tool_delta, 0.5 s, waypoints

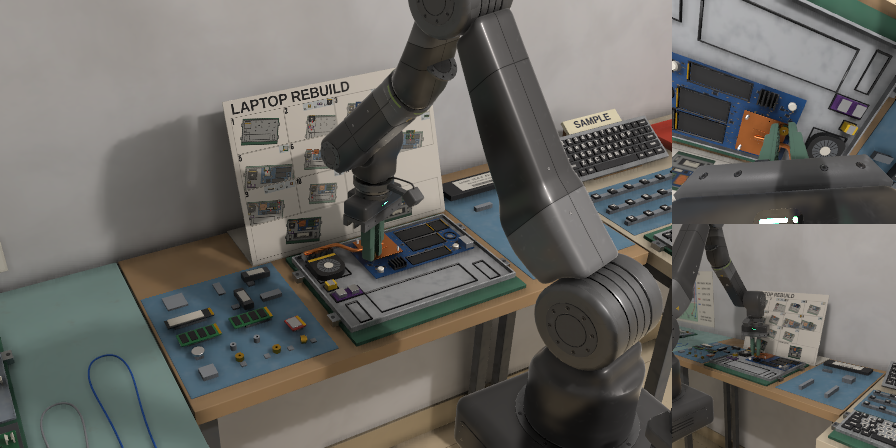R 59 795 1198, 0 100 0, -61 0 -79, 13. Base. Camera 835, 0 52 85, 100 1 0

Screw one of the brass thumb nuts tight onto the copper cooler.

R499500500500500500515 B500500500
